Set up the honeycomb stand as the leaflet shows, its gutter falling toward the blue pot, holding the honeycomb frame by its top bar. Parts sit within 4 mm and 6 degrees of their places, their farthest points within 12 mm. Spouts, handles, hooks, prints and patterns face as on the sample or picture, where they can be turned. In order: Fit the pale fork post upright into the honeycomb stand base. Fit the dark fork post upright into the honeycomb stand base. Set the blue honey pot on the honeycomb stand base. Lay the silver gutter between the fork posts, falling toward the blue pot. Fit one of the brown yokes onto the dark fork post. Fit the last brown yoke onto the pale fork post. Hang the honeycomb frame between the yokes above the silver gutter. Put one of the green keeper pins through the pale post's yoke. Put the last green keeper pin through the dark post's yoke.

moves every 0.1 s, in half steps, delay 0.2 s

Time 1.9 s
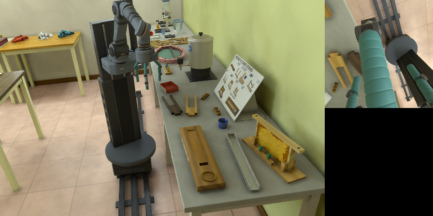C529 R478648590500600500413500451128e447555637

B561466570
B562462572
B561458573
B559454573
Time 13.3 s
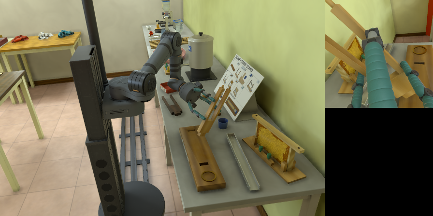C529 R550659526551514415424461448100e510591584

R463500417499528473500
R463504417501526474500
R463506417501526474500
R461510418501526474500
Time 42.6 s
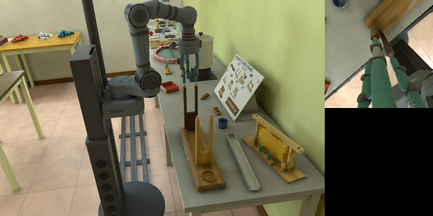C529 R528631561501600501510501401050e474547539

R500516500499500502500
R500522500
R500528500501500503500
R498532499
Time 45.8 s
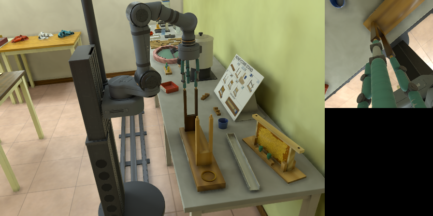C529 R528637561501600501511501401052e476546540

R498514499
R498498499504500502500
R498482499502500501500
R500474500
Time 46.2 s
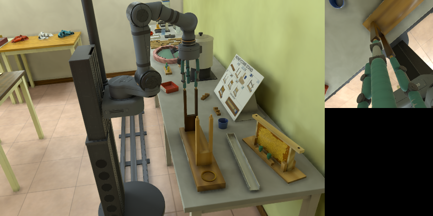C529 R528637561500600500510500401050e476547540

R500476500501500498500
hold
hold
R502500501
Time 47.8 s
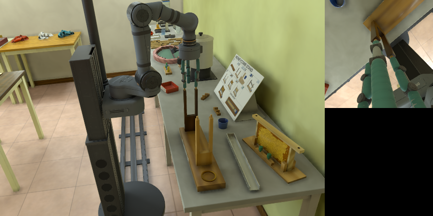C529 R529637561500600501511501401050e476546540

R497534501
R496536500503500503500
R497530501
R497522501
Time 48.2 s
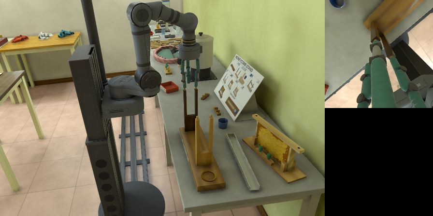C529 R529637561500600500510500401052e477546540

R499508502504502502500
R499492502502502501500
R499484502
R499480502501500498500
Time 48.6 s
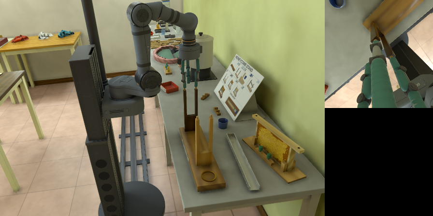C529 R529637561500600500510500401050e476547540

R498488499
R500496500
hold
hold
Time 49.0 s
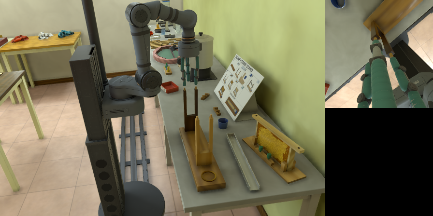C529 R528634562501600500510500401050e475547540

R500494500
R503486503500502500500
R513486515500506500500
R523494526500510500522
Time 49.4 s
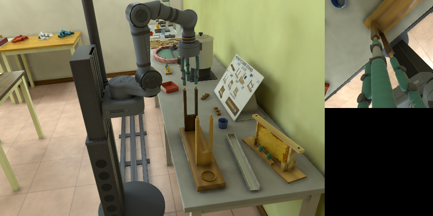C529 R528633562500600500510500400050e475547540

R540514538500516500500
R553536547500522500500
R561560544500524500500
R563574536500524500500
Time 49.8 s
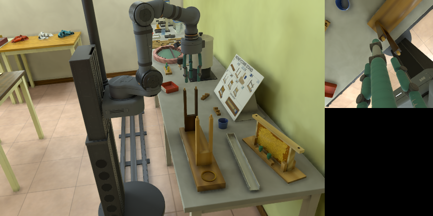C529 R535634568500600500500500400062e484547546

R562582524503522499500
R562586513502520496500
R562590504502518496500
R562592500502516496500
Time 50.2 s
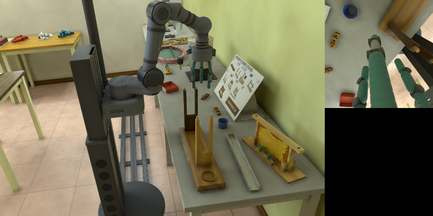C529 R546647575499600500485500401072e498549553

R560592495502514496500
R559592492501514498500
R559592492501512498500
R556592493500512496500
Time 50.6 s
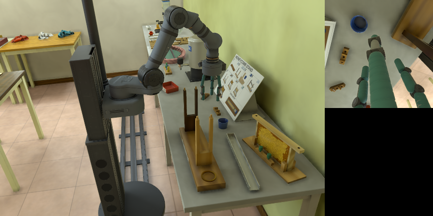C529 R560667575499600501473500404072e516557559

R549584494500512496500e558562503
R541572497502510496500
R528554496502508496500
R517532497
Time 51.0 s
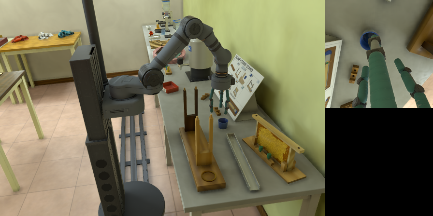C529 R572689574499600500463500407072e535573562

R509514500499502497500
hold
R500500500
hold
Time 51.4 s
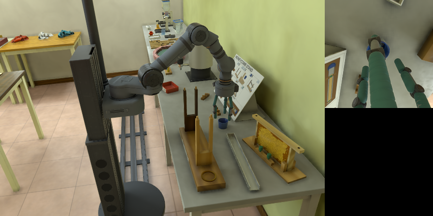C529 R576695573500600501460501408072e538577562

R500502500
R500506500
R500514500
R500524500
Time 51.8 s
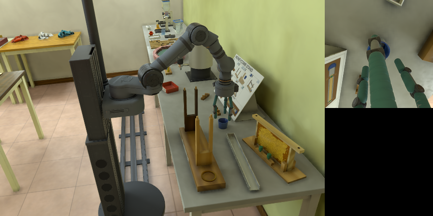C529 R575695573501600500460501408072e538577562

R500534500
R500534500
R500530500
R500520500
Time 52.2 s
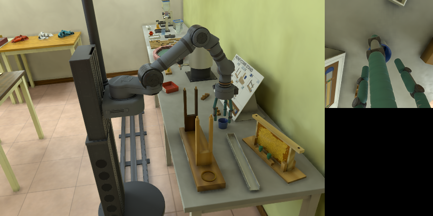C529 R575701573500600500460500408072e540581563

R500510500501500498476
R500504500
R500504500
hold
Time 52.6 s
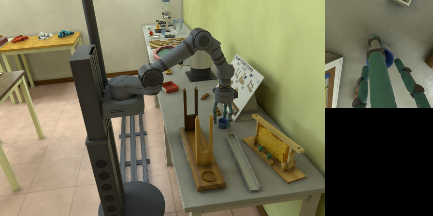C529 R575704573501600501460501408071e541583563

hold
hold
hold
R500500500500500500492
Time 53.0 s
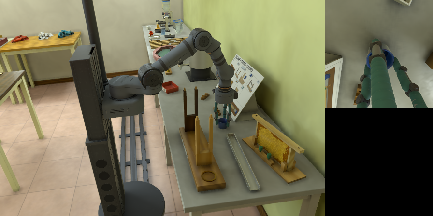C529 R576705573501600501460501408056e542583563

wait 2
R500492500
R499482497
R498468490500504500500
R497458479500510500500
R499454455502518501500
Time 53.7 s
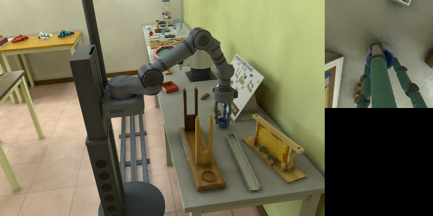C529 R576703573501600501460501408055e541582563

R498460433502526501500
R496472412502532501500
R496482399502536501500
R495488392502538501500
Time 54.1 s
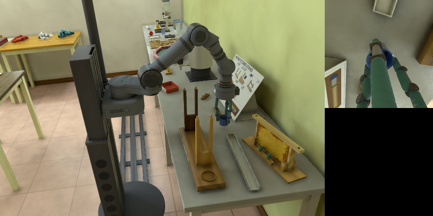C529 R575693562502600502446502416055e536574552

R498490391500540500500
R498494391500538500500
R496496390499536502500
R494496389499538502500
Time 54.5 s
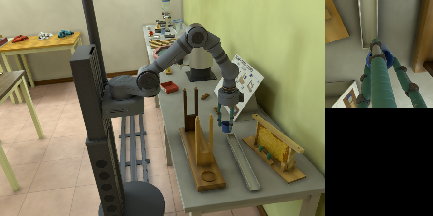C529 R574691542502600503427503432055e534573540

R492496388500538500500
R489496389500538500500
R486496392500538500500
R481496394500538500500
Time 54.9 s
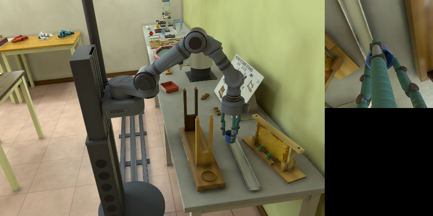C529 R573690514501600503409503458055e531575521

R475496396500536500500
R469494400497536501500
R461496403497538501500
R448496412497538501500
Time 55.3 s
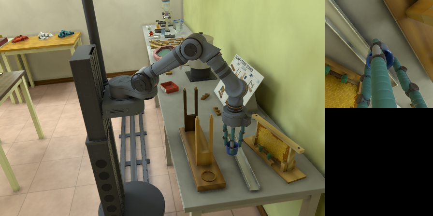C529 R569689491502600503401502485055e527577507

R438496421499538502500
R426496437499538502500
R416500452499536502500
R419506469497532501500
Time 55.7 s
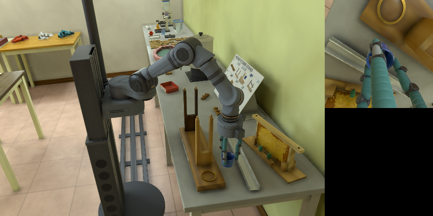C529 R559688474502600502401502511055e521576499

R431512483497528503500
R454516494498520504500
R476514500499512502500
R490510502
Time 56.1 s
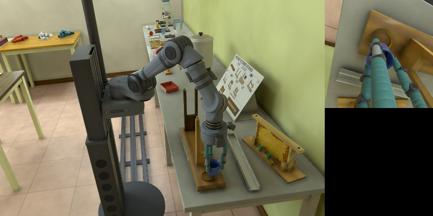C529 R541690466501600500407501537055e511572493

R497504501
R500502500
hold
hold
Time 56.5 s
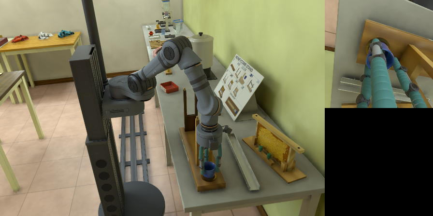C529 R539692467501600500408501540055e511572493

hold
R502502501
R502504501
R500510500
R499514502499500502500
R499514502
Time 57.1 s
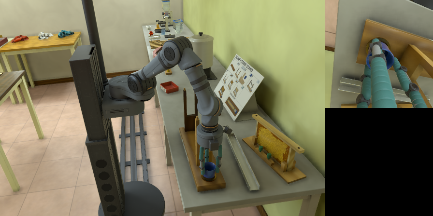C529 R539693467501600500408501540055e512573492

R500512500
R500510500
R500506500
R500502500
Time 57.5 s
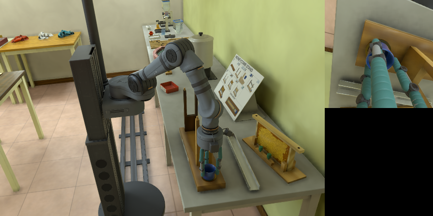C529 R539696467500600499408500540055e513575492

R500502500
hold
hold
R500502500500500500517
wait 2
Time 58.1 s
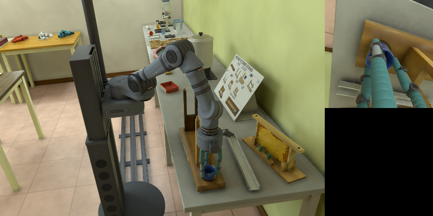C529 R539696467500600499408501540055e513575492

hold
hold
hold
hold
